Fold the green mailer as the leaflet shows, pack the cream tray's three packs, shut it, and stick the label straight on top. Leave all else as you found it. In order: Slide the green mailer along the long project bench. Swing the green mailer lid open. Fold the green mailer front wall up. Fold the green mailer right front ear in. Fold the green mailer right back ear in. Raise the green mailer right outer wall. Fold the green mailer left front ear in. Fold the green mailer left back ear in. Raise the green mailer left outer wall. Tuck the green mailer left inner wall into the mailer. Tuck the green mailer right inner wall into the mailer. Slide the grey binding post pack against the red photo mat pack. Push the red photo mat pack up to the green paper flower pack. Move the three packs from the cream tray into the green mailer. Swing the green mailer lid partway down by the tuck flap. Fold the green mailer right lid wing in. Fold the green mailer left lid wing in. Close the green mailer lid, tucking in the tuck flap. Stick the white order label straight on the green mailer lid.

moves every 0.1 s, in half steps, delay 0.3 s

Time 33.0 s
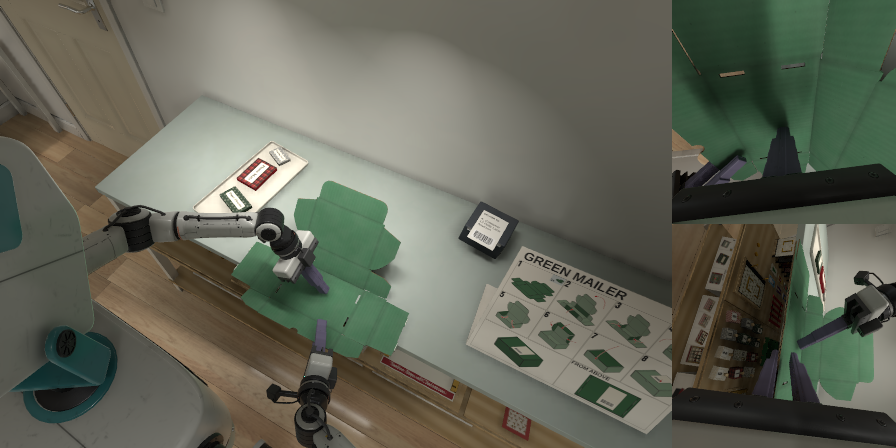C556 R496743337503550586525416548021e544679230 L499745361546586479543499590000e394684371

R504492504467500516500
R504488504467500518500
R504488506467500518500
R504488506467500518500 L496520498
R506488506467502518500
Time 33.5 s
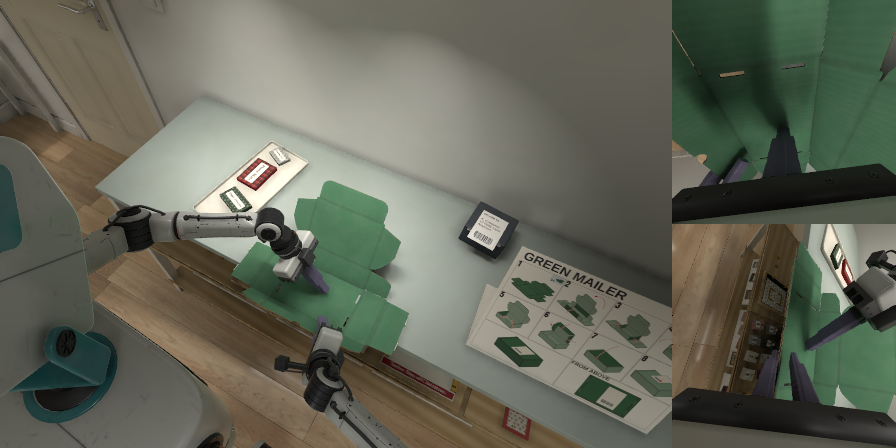C556 R497741337493574567537440571021e549669239 L499745361546586479543499590000e394684371

R507488509467502516500
R509488511467500516500
R511488515467500518500
R511488515467502518500
R511490517469502516500
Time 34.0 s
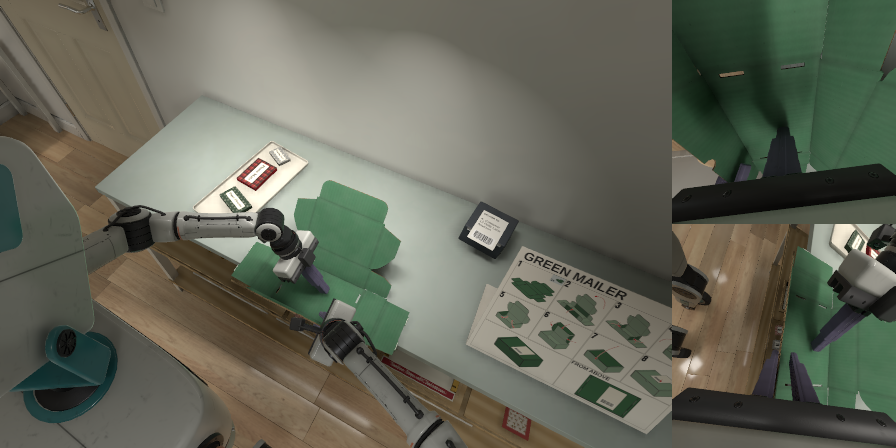C556 R497738338479589541544471585021e551661251 L500745362546586479543499590000e394684371

R516496529479502511500
R523508544490502505500
R529522550e487506543
R527532546
R518526529
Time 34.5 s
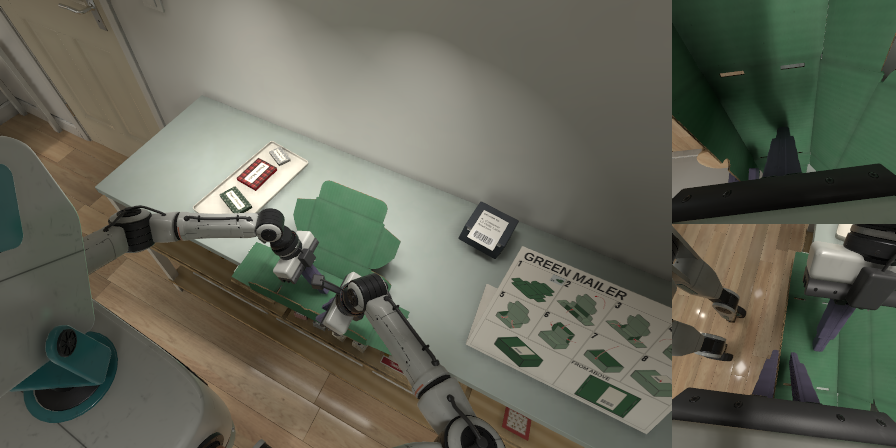C556 R499735343466593517545500589021e549660264 L500745362546586479543499590000e394684371

R511510511
R503484484502506498500
R499456462504512500500
R498446442506520504500
R503454436505524508500
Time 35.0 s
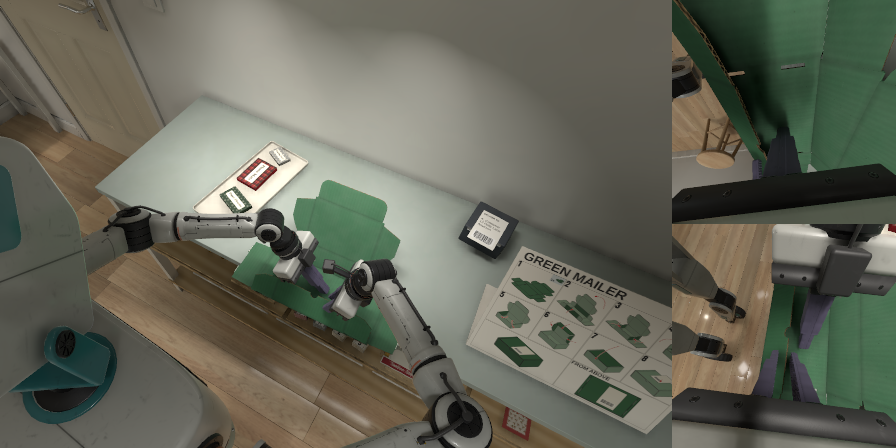C556 R502738349465592516546501589021e549660266 L500745362546586479543499590000e394684371

R503476456504516506500
hold
hold
R502502500
hold
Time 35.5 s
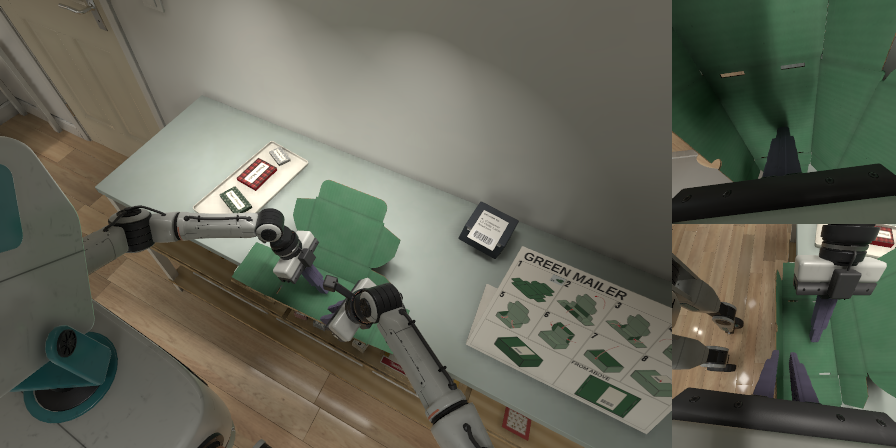C556 R501727336465590526558499581020e552656249 L500745362546586479543499590000e394684371

R506502494500498500480
R527504460503488490500
R545508425505480480500
R552526419507484482500
R549546435505490488500
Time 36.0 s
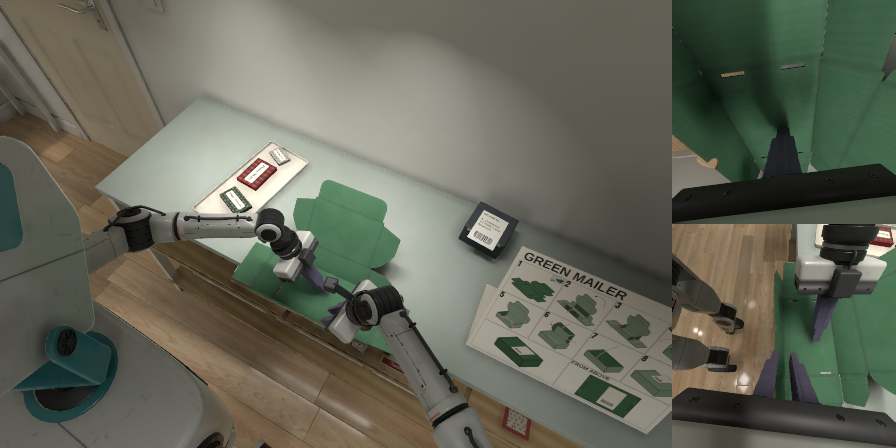C556 R502727335465590525556499583020e553655246 L500745362546586479543499590000e394684371

R546554467503494492500
R544550499
R541532537e506504532
R535514567
R518500580
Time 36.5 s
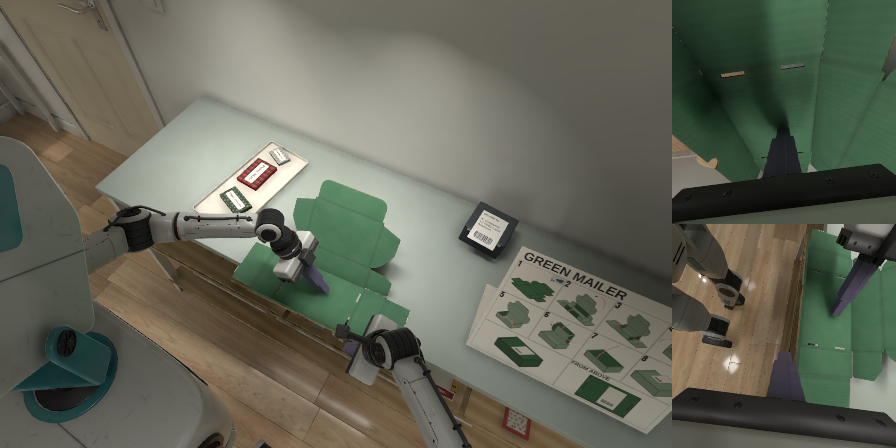C556 R516737319474593527546487588000e552655231 L500745362546586479543499590000e394684371

R496496582
R473496576
R453498565
R435502545500502496500
R430508525496500494500
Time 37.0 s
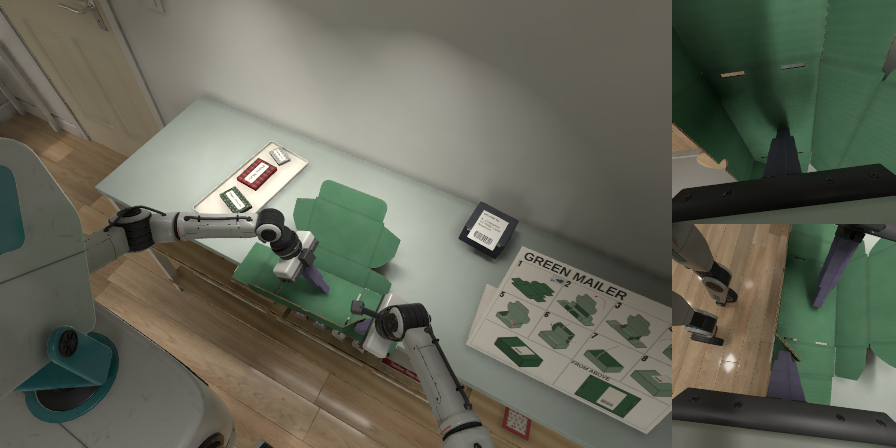C556 R520739337473593526546488588000e552658251 L500745362546586479543499590000e394685371

R455506511
R492502505
R539492517504502504500
R576484531507502509500
R595478523511500511500e506494472
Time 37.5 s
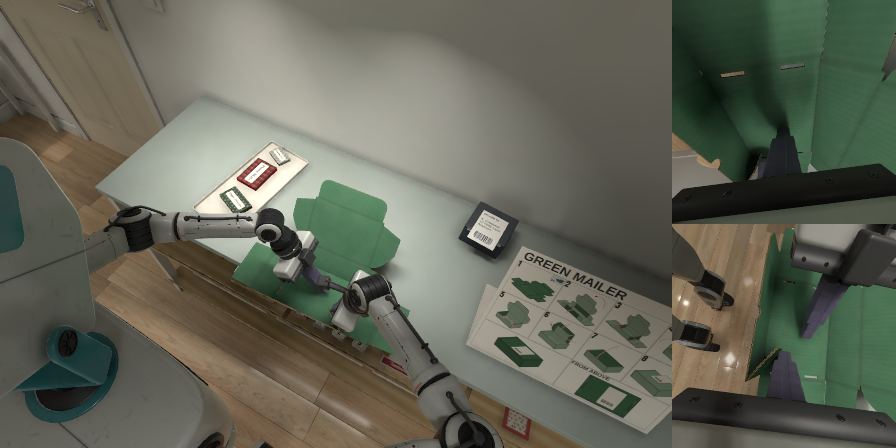C556 R506740346477594524545488588000e550660262 L500745362546586479543499590000e394685371

R598476507513498511500e509490463
R599478511513500511500
R596482527511500511500
R593486539509500511500
R587490550509500509500
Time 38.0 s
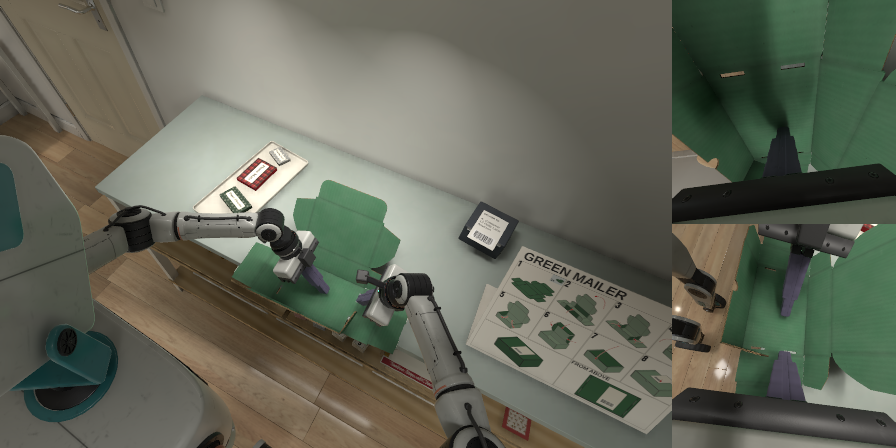C556 R528734351469589533547485587000e551659255 L500745362546586479543499590000e394685371

R563504567508500505500
R534520581
R503538574
R476550554
R467540508e498510494
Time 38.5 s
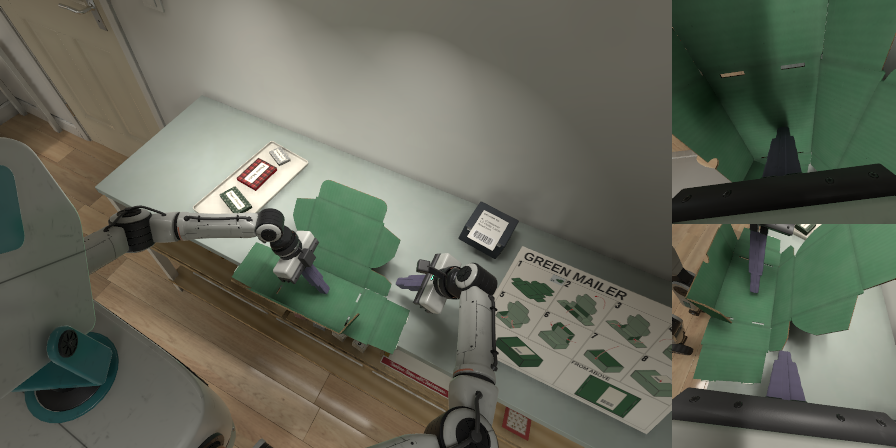C556 R549732365461583540548482586000e545664273 L500745362546586479543499590000e394685371

R467516462500502498500
R463500433
R453498429502500500500
R438500439
R427498457498500500500e515486453
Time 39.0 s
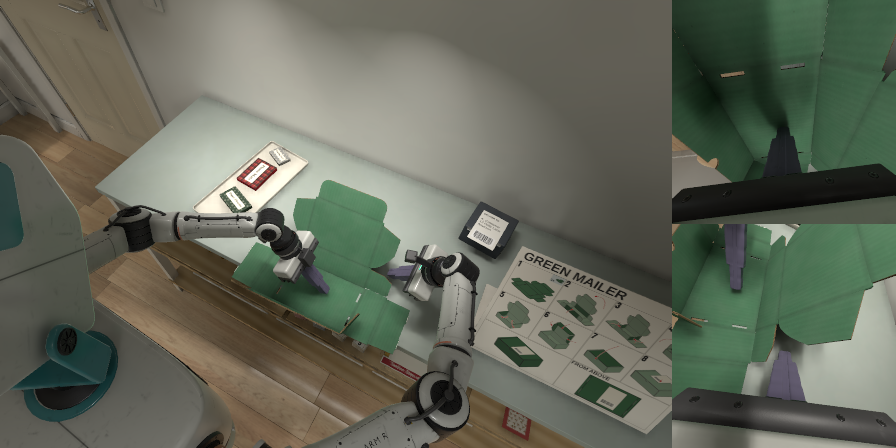C556 R542740368462583540548481585000e546666268 L500745362546586479543499590000e394684371

R423496483492500495500
R423500505485498491500
R430504525479498484500
R443508538475500478500
R466506534481500483500
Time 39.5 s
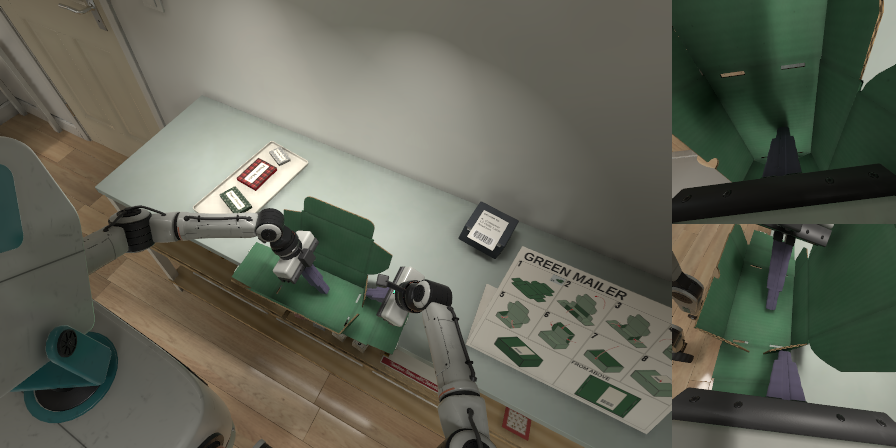C556 R524739356465586538548482586000e550662260 L499745362546586479543499590000e394685371

R489502517
hold
hold
hold
R500500494
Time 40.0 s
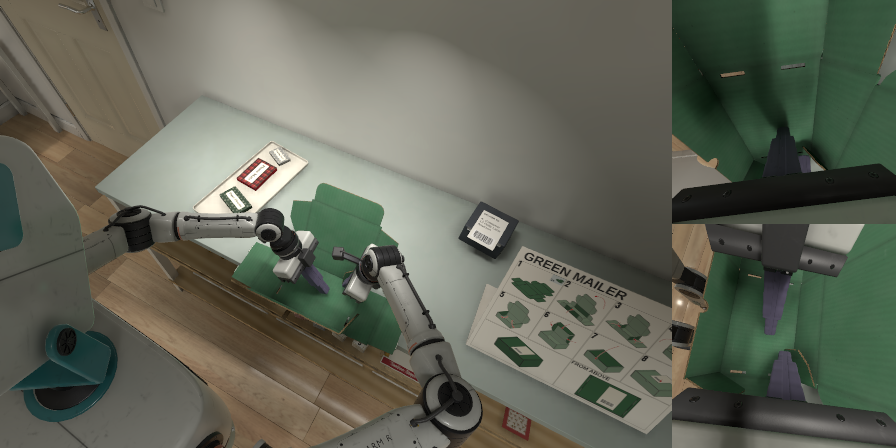C556 R514740363477594525546488588000e545660275 L499745362546586479543499590000e394685371

R503486458498500500500e516484469
R509466424496498502500e529472436
R525444426499498508500e530468420
R542438439501498512500e524474417
R555464436503498516500
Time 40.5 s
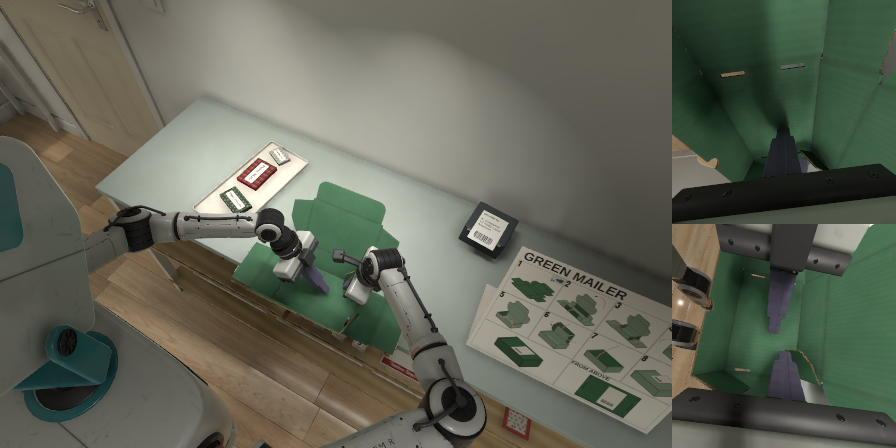C556 R514737357477594524546489588000e549657267 L499745362546586479543499590000e394685371

R560498424503498518500
R562516418503498518500
R564522422503498518500
R567536435501498516500
R572552447499498514500e497510486
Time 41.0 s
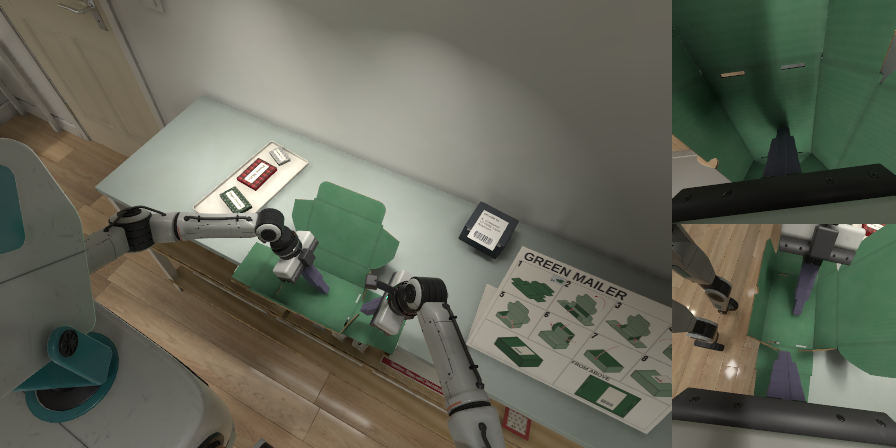C556 R527729336464590526546493589000e553655243 L499745362546586479543499590000e393685371

R574558451501498514500
R569560455501498514500
R548572469501498512500
R519580487503498508500
R483566507502500506500
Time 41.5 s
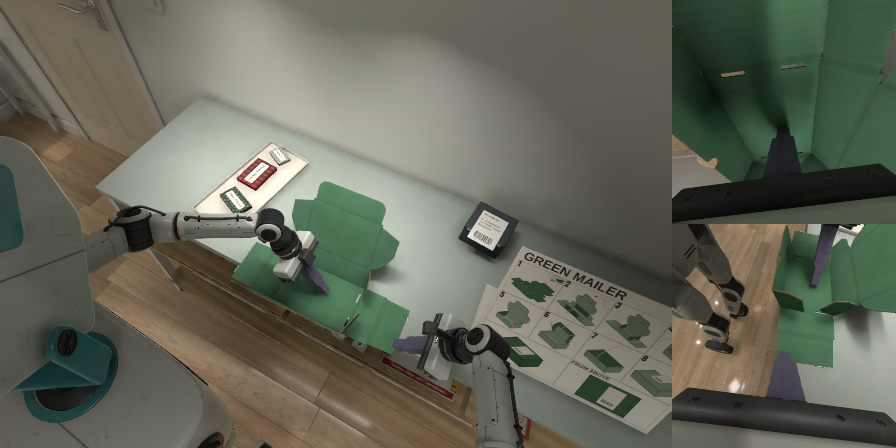C556 R547741319450583526545498589000e552660238 L499745362546586479543499590000e394685371

R456540523502500506500
R448500528504500504500
R450466527
R463438519500502500500e509466481
R465422520e509460481
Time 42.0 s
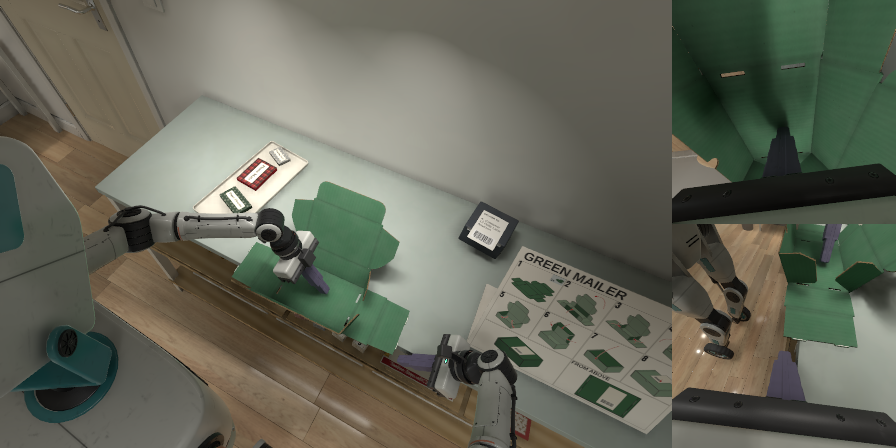C556 R544756320443577528544500590000e550668243 L499745362546586479543499590000e394685371

R460420523
R461424519498498498500
R454432523495498492500
R446444526493500487500
R440456530491500483500
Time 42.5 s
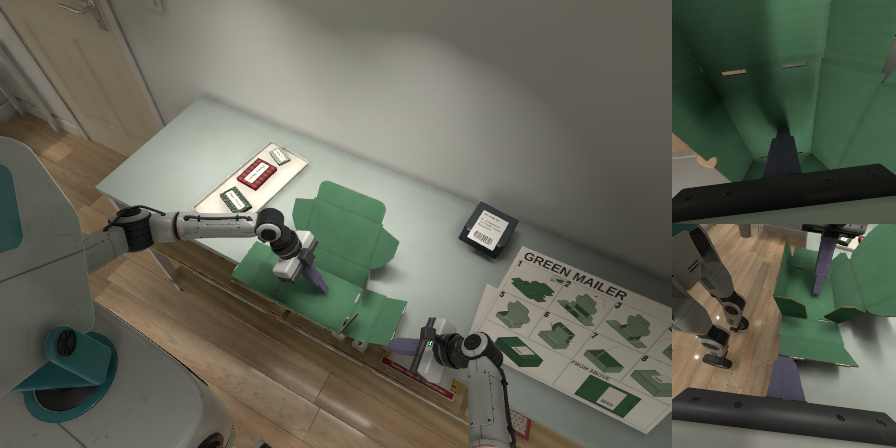C556 R534738325443577529545500589000e552659238 L499745362546586479543499590000e393684371

R437468534487500479500
R431488535489500479500e502486560
R433504533491500483500e500488558
R458508521
hold
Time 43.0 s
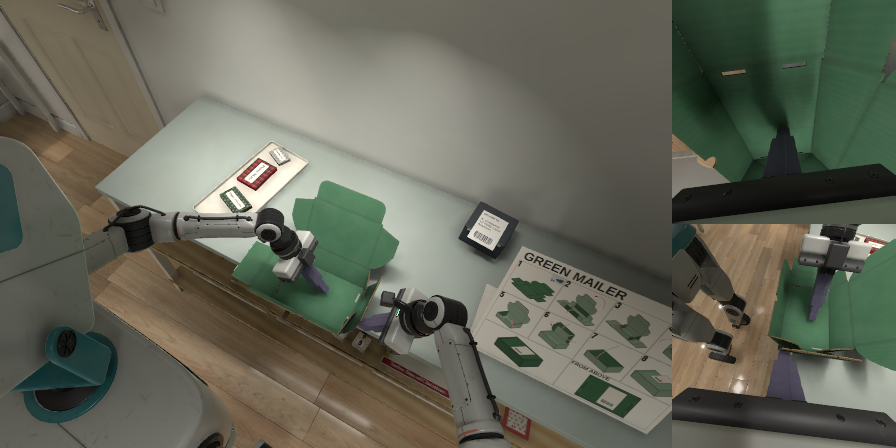C556 R518725333457588521545500590000e553654246 L499745362546586479543499590000e394684371

hold
hold
hold
hold
R535474484500500500500
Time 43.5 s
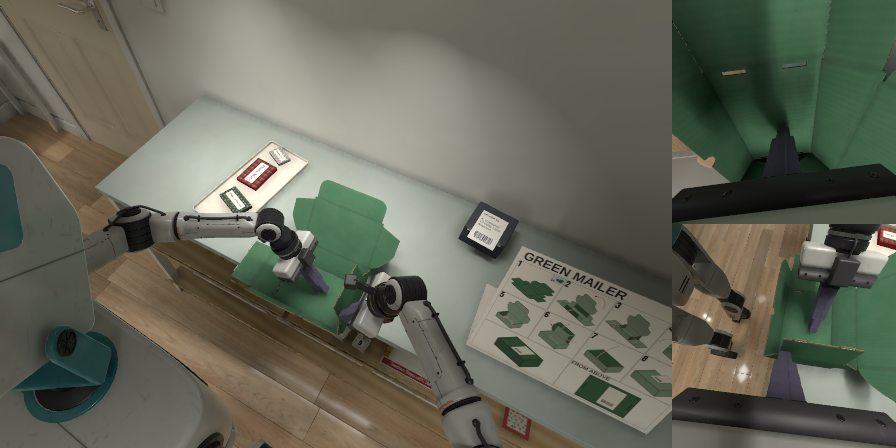C556 R511726336462591519545500590000e553653251 L499745362546586479543499590000e394684371

R564448472
R547444493498500496500
R508452525496498494500
R476470560495498492500
R456496579495500492500e487490595 L494508498
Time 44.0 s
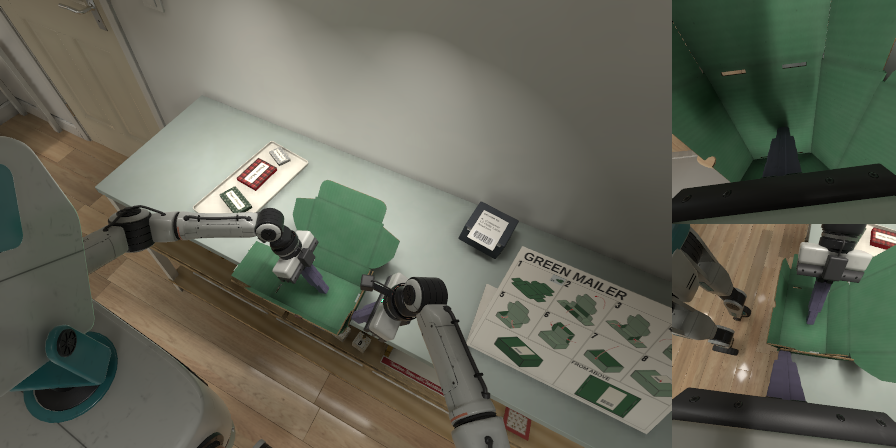C556 R520717333463591519545500589000e553650246 L499745362546587479543499590000e393684371

R450532577496500494500e482500591 L474480502504500504500
R453564563498500494500 L447446508509502509500
R454580553498500496500 L433428505512504507500e452460533
R458586549500502496500 L426434495510504507500e444462528
R469598536 L421444484510506505500e438470522
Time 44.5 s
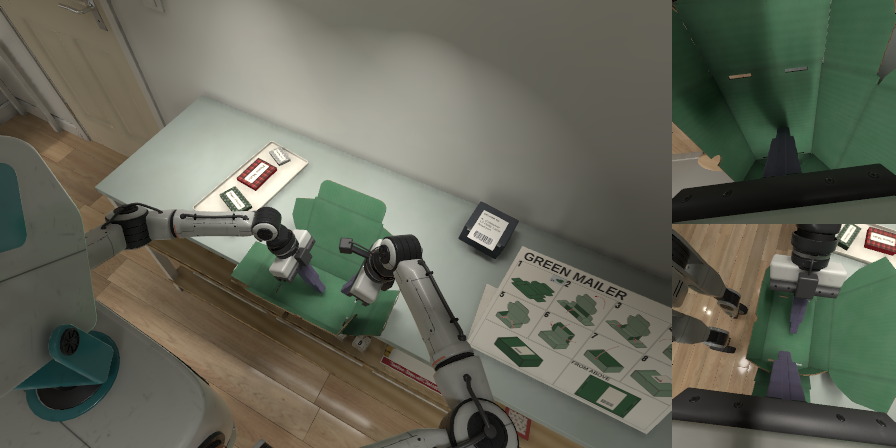C556 R509720351469594514544501590000e549650269 L493740363543588482543497590000e389682374

R480600521 L416454474510510503500e433478515
R491582507 L412472462510510503500e433484509
R498554502 L413488456510510503500
R502528500 L411502452510510505500
R500514498 L413516452510508505500
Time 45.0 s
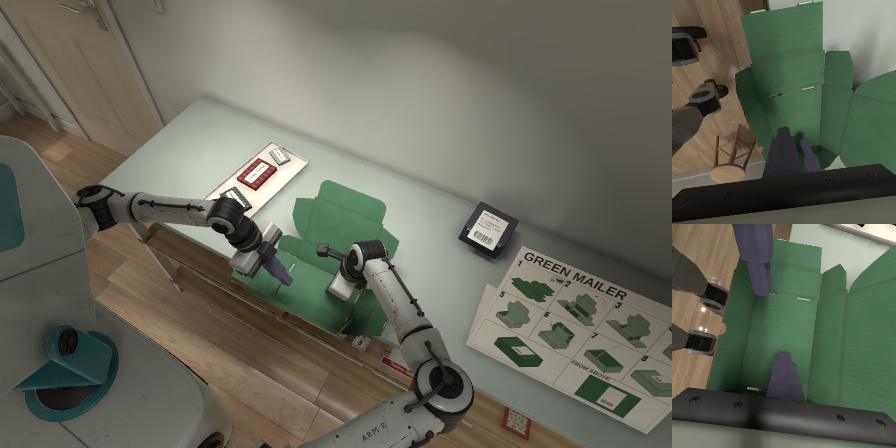C556 R502744360471595514544500590000e542661280 L471726357540591489549489587000e372674379

L420540470508506503500
L432554491506502502500
L460538499
L488514501500502500500
L500502502500502500500
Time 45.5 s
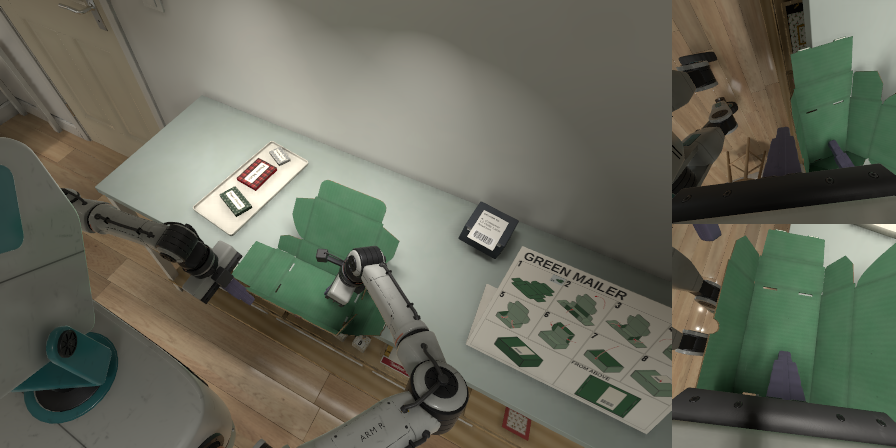C556 R502746360471594515545499589000e542662280 L449733348538593496554482582000e353676376

hold
L502502504
L504518522502506500500
L509530545504512500500
L520524558506516500500e510490507
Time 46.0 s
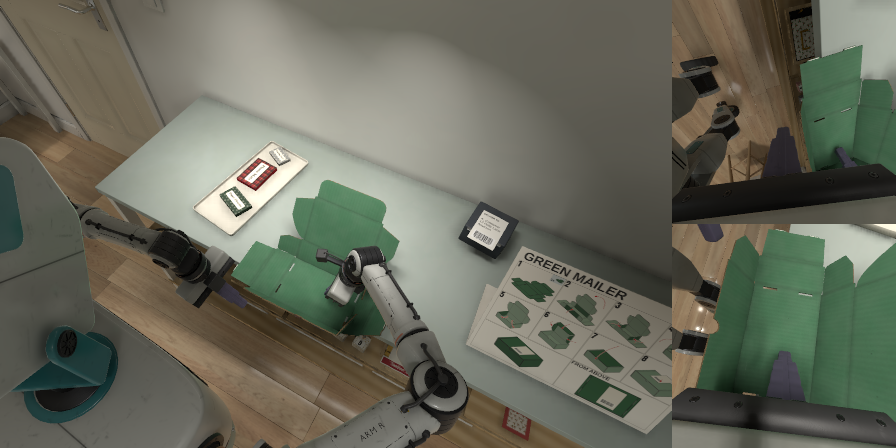C556 R502746360471594515545499589000e542662280 L448735348538593496554482582000e351676375

L534510563508520499500e521484514
L548500556510524499500
L559498542510526499500
L570496525510526499500
R500514498 L574496507512526499500
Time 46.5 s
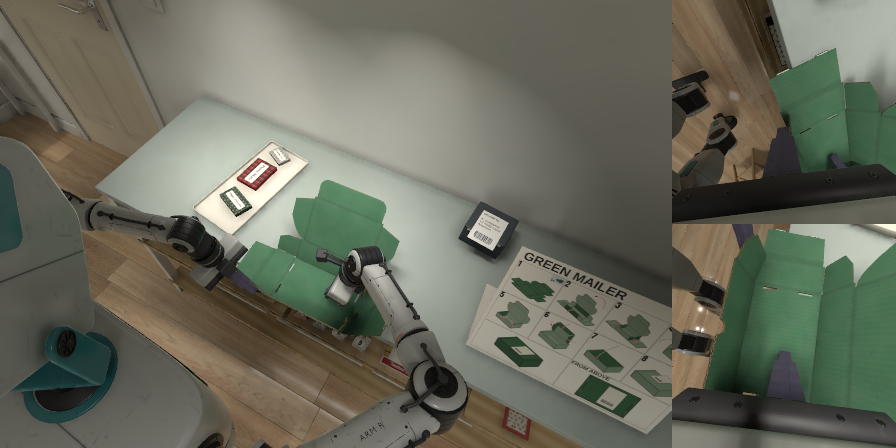C556 R502746360471594515545499589000e542662280 L455739363537593495567477570000e356674377

L569500489512528497500
L562504474512528497500
L544506471512528501500
L526506476512526505500
L511504487508516505500
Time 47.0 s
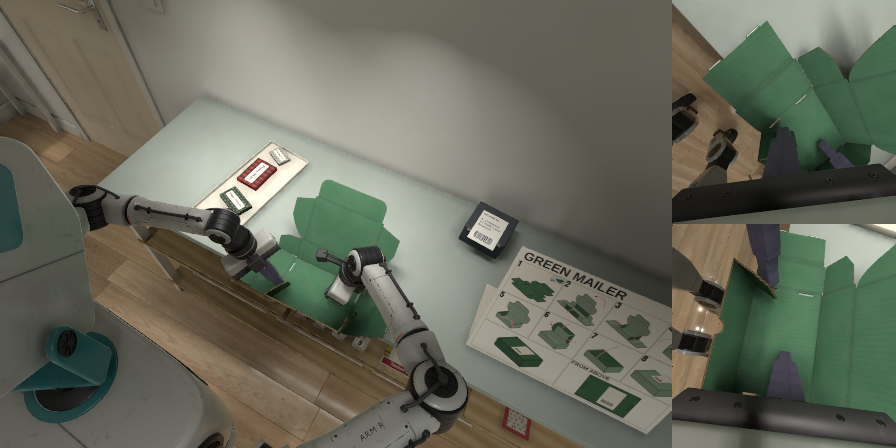C556 R502746360471594515545499589000e542662280 L473739363537593495583470547000e374675379

L504500502502508500500
L495492542502512494500e475484508
L484484583507520488500e451476513
L461480592507520484500e423478509
L448476585505518482500
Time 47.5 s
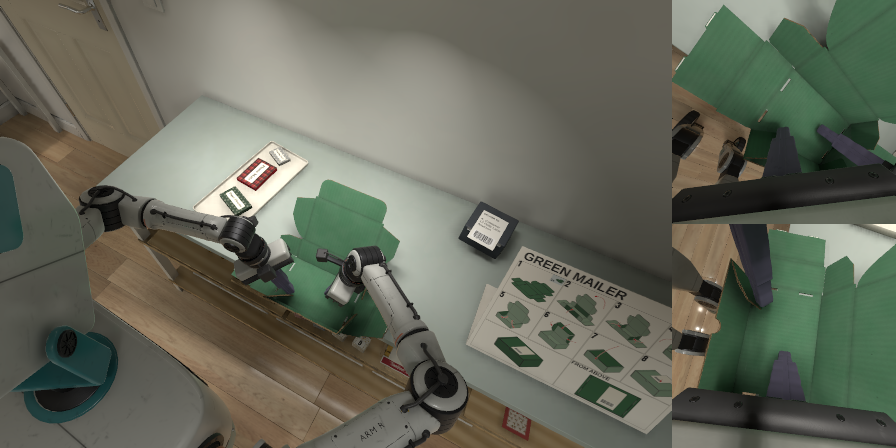C556 R502746360471594515545499589000e542662280 L476739363535593496590467530000e379673379

L452478587505516482500
L463482592505514484500
L475486598505514486500
L487490601507514486500
L517504595509514489500
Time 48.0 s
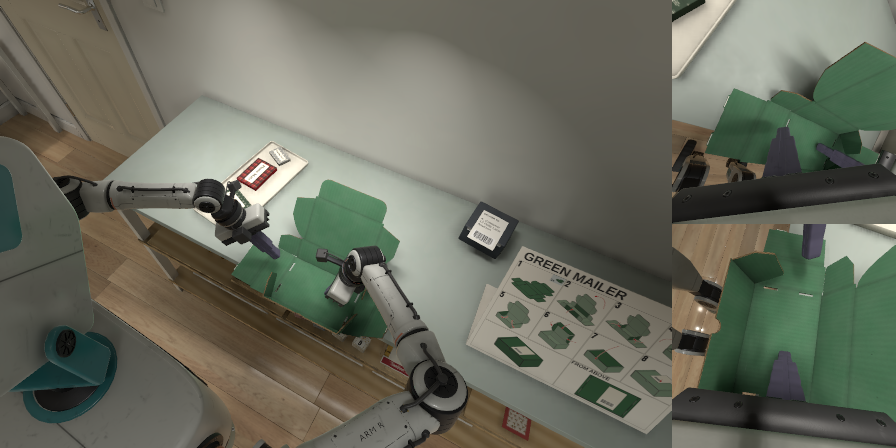C556 R502746360471594515545499589000e542662280 L465733388549587494587452512000e358669380

L548522580511516493500
L561542542514522499500
L556548506518524501500
L520534467518520499500e506508498
L484512437514518497500e452502497
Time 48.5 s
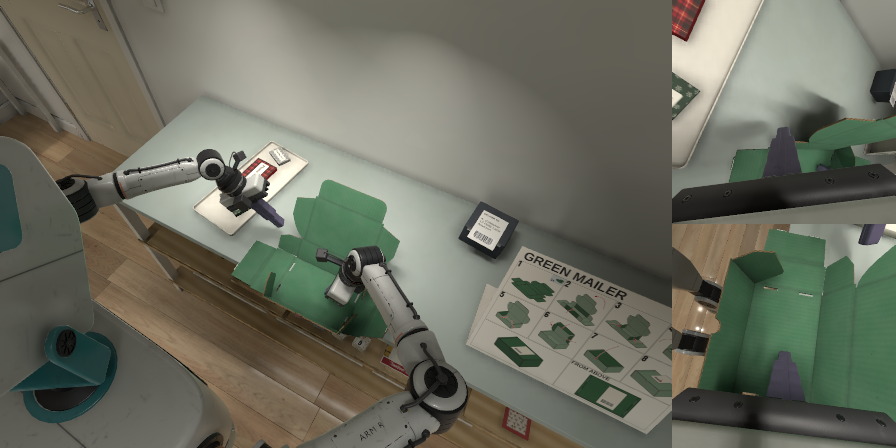C556 R502746360471594515545499589000e542662280 L471736410555583492583445494000e369672380

L469500422512518497500e436498495
L476500414512520497500e448496494
L496502412514524499500
L518498417516526503500
L541498431509518513500
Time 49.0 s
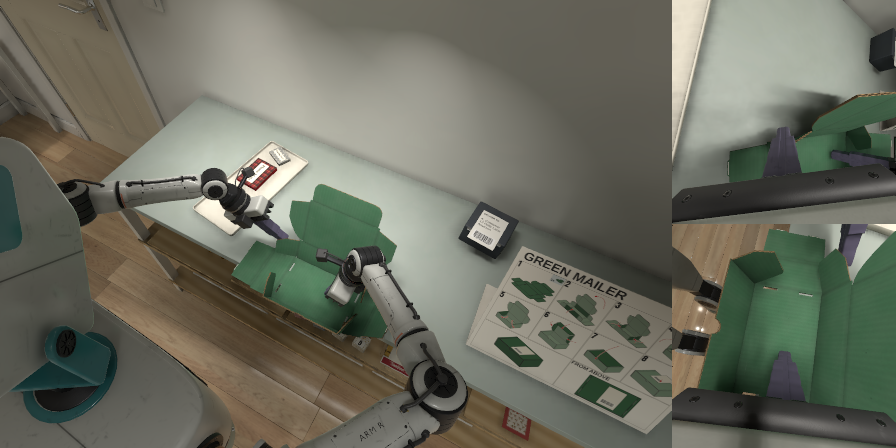C556 R502746360471594515545499589000e542662280 L470739394556583494578445471000e360672379

L558500446504508522500
L564506468504502528500
L561508484504500530500
L536504495503500520500
L512502499
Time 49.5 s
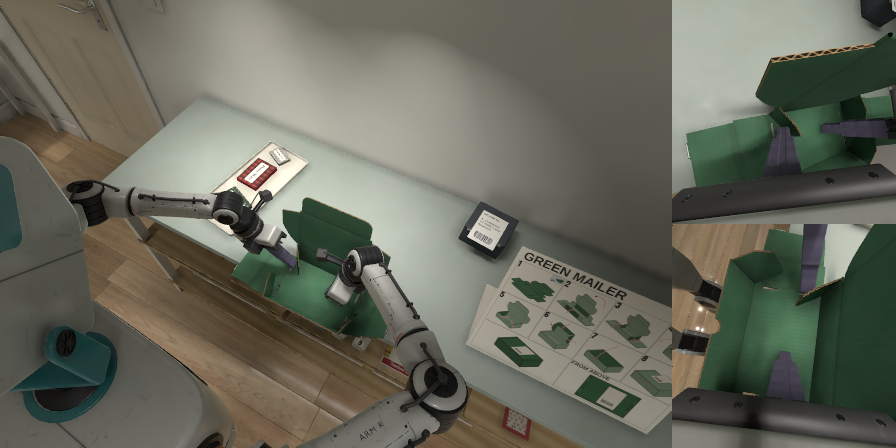C556 R502746360471594515545499589000e542662280 L481739377542590495580460456000e378672380

hold
hold
hold
hold
hold
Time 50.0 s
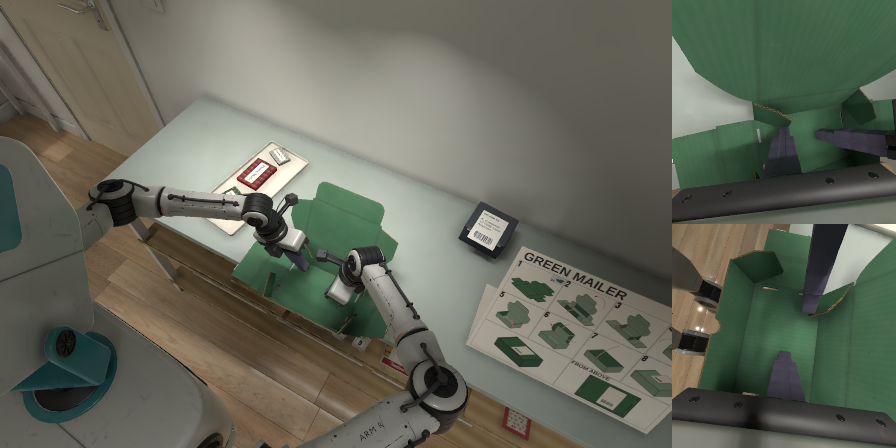C556 R502746360471594515545499589000e542662280 L486740376534594496583468455000e388670379

L500504502
hold
hold
hold
hold
L467484480498500502500
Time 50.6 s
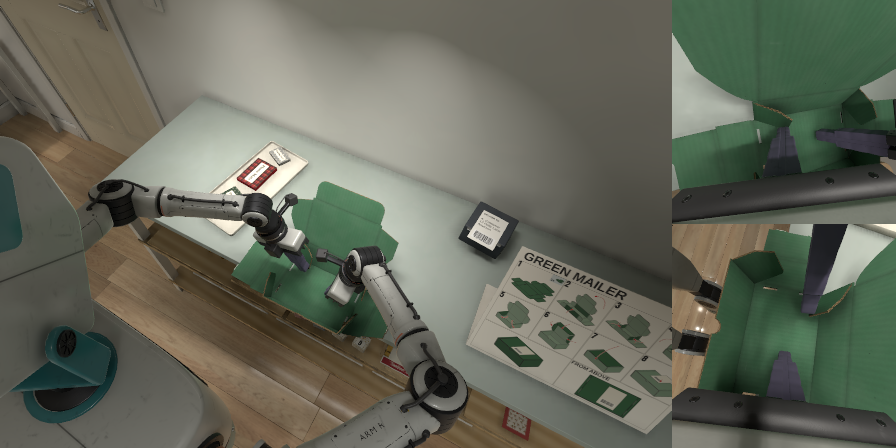C556 R502746360471594515545499589000e542662280 L486740376534594496583468455000e388670379

L433464461496500502500e439480516
L425444477494502498500
L428440499490502493500
L417466508489502489500
L405500507487502487500
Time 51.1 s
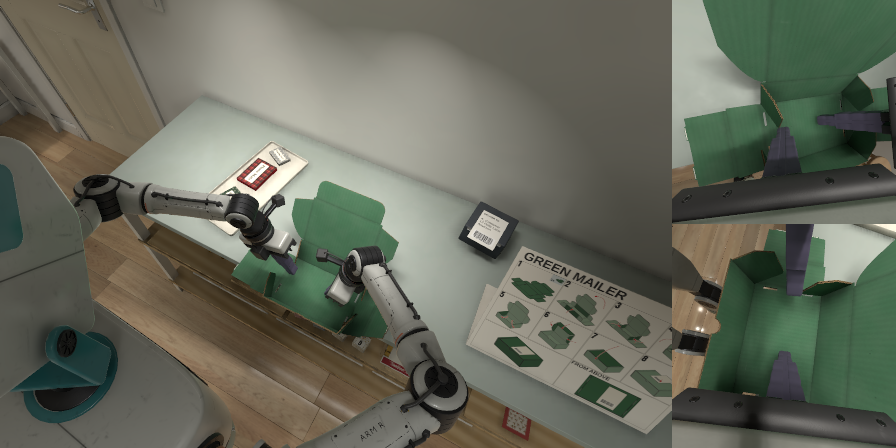C556 R502746360471594515545499589000e542662280 L474733371535594494583466456000e376667381

L401516509485502487500
L403524513485502487500
L410538520487502489500
L416552526489504491500
L420556530489502491500
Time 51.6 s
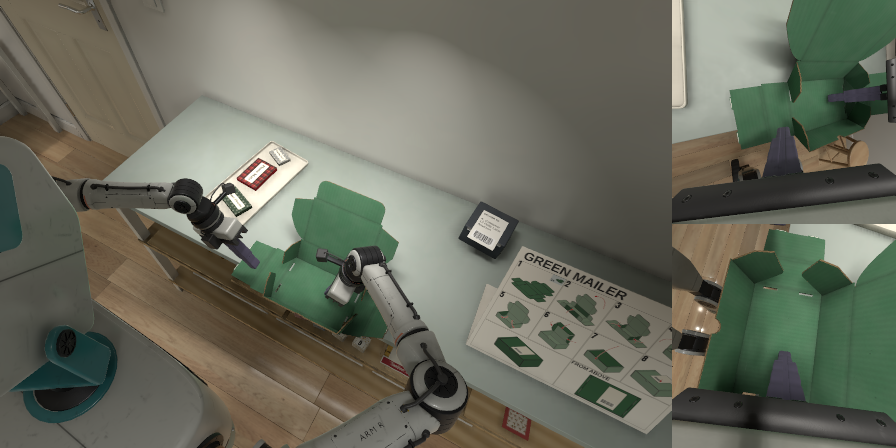C556 R502746360471594515545499589000e542662280 L448731374546587483577451460000e343666376

L424560529489502491500
L449574518493502491500e483510485
L482582505494500494500
L521564487496500494500
L550534475496500494500
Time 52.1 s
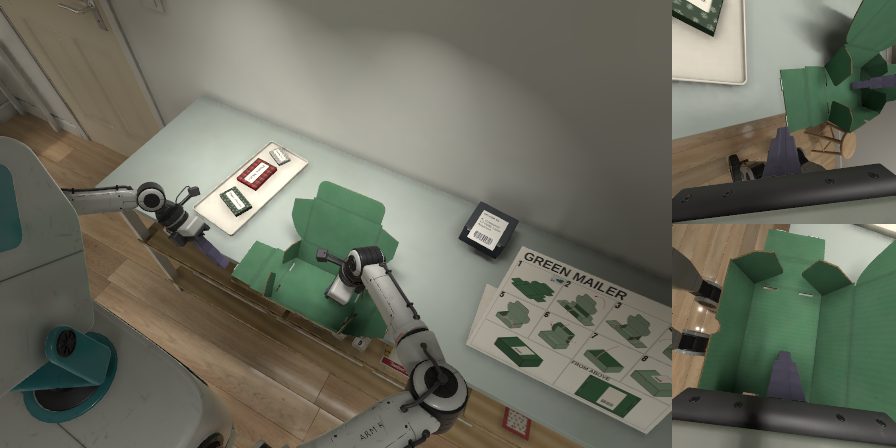C556 R502746360471594515545499589000e542662280 L428747380553580474572441464000e329667367

L556496474498500496500
L550462477500500498500
L537436483
L537420483
L537420481
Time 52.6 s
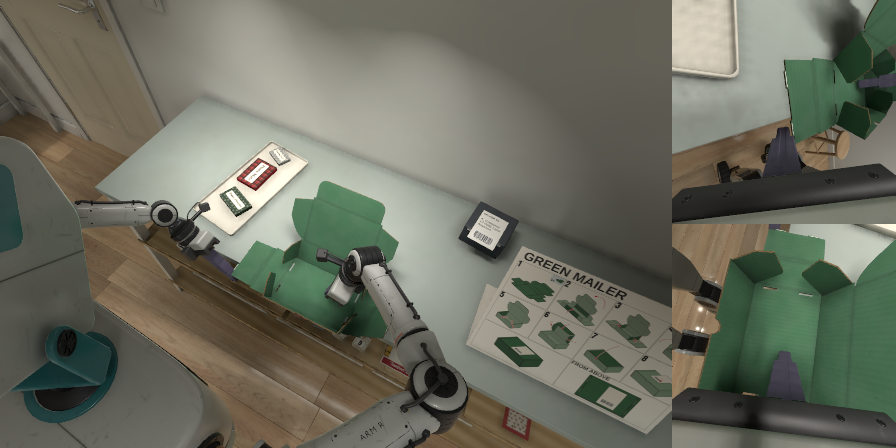C556 R502746360471595515545499589000e542662280 L438753375557577472569436465000e335672369

L539424481500502504500
L546434477503502508500e538476529
R494514496498498502500 L554444474507500515500e554480534
L562456470509500519500e580488538
L567470467510500523500
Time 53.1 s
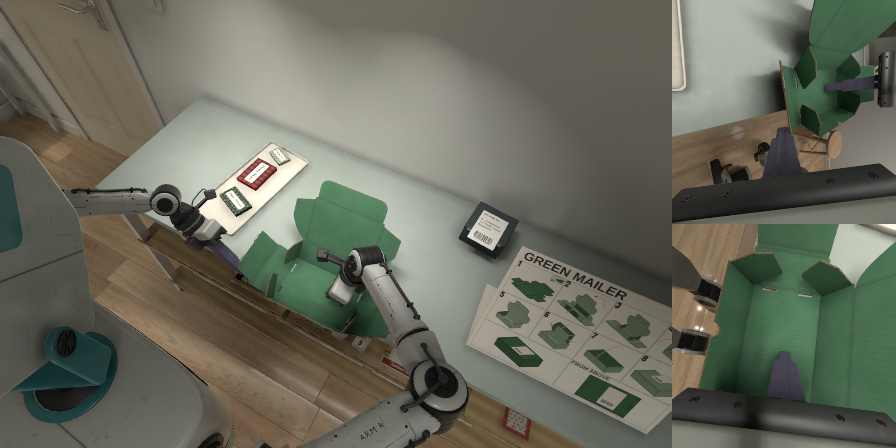C556 R503746360472595515545499589000e542662280 L448732370554579472570439464000e339666374

L571488465511500521500
L567504467509500517500
L539508481
L512504495
L502502500500500500500
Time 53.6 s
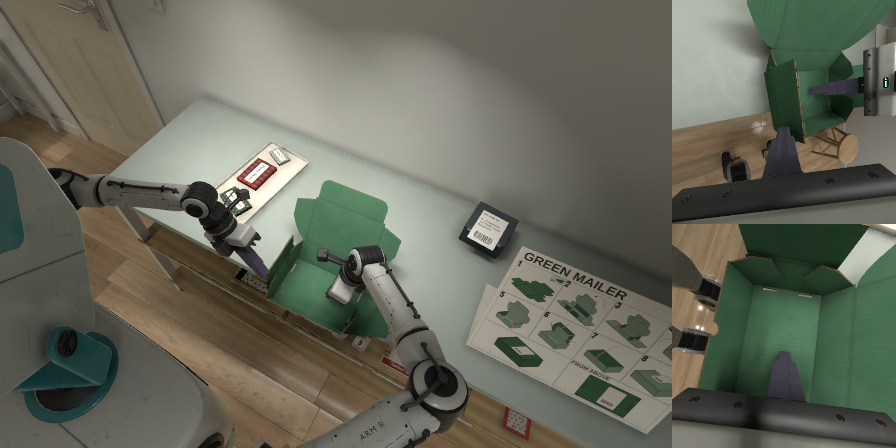C556 R503746360471595515544499590000e542662281 L466725361539590481580457459000e365664382

hold
hold
hold
hold
hold
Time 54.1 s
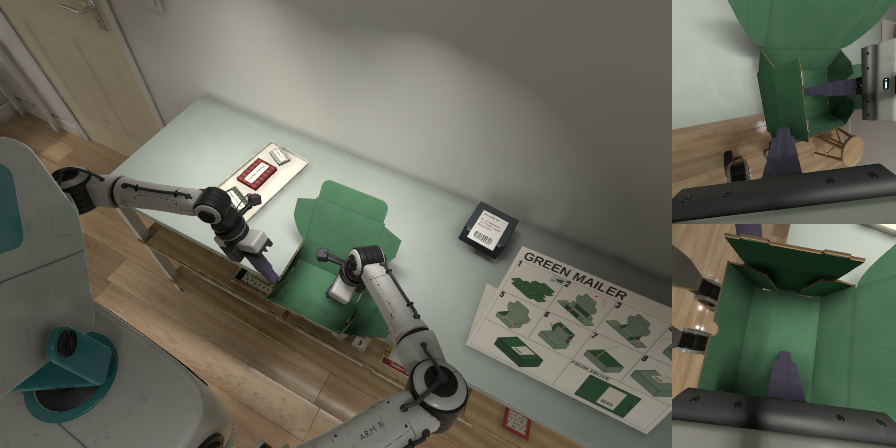C556 R503746360472595515544499590000e542662281 L467726360538591481581458459000e368664382

hold
R494514498498500502540 L465496520496500494536
R494514498500500502540 L429494537493500485500
R494514496500500500540 L417504542491500483500
R494514498498500502540 L423518543493502485500
R496514496498500502540 L430526547501502484500
R497508490498500502540 L436530554509500483500
R499476484498500500540 L442534556519500483500e428484463
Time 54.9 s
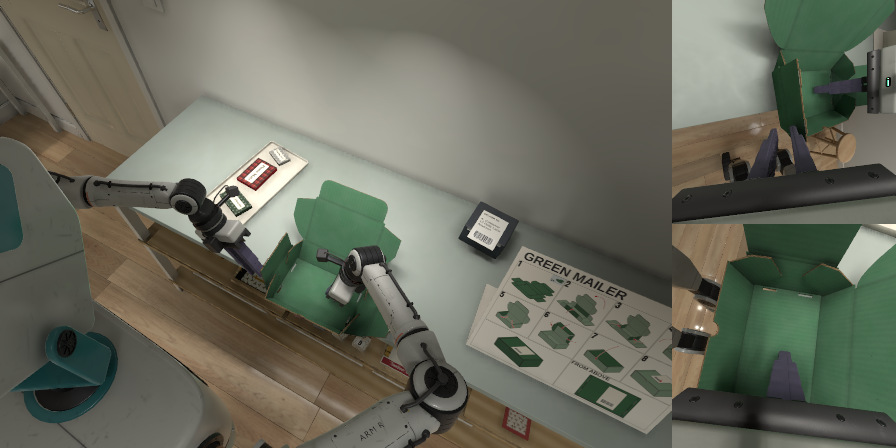C556 R502746360472595515544499590009e542662281 L453726367546586477576448461036e344664377

R505438482496502496527 L456536561523500484500
R515416481496502494500 L496540560515500489500
R524418478496500494500 L534544553506500496500
R540434475496500496500 L534530530
R552452468496500496500e519466465 L511510509
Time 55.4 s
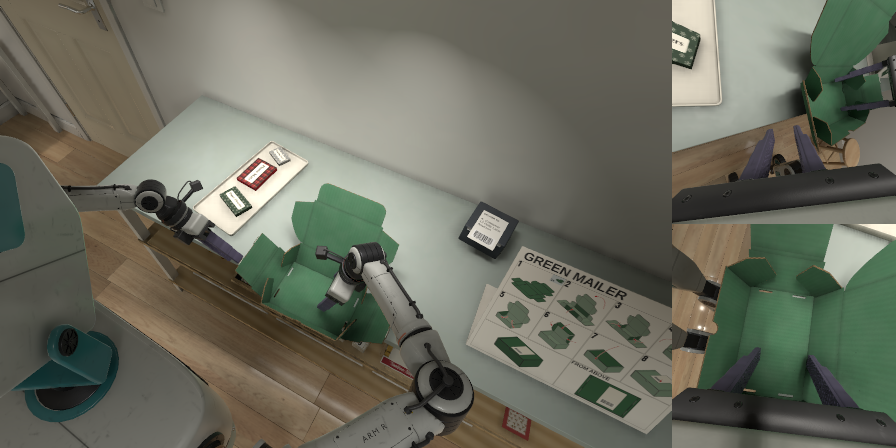C556 R503737358474595514545500589085e545656278 L438735383559579487567442453036e330664369

R565480462496500496500
R569506463
R546514477
hold
R500500500
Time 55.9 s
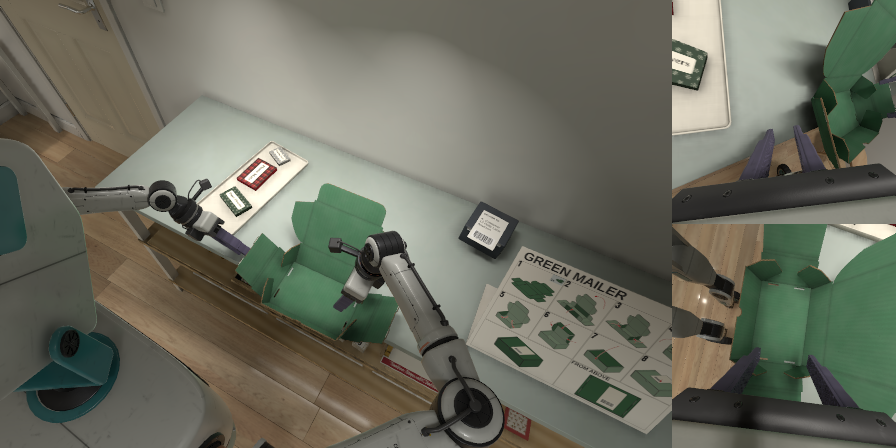C556 R517724349478597512546500589085e550650268 L443740388560579488566442452036e335667371

L500502500
R502500500500500498536
R502502496
R501504492
R503506490 L500500500
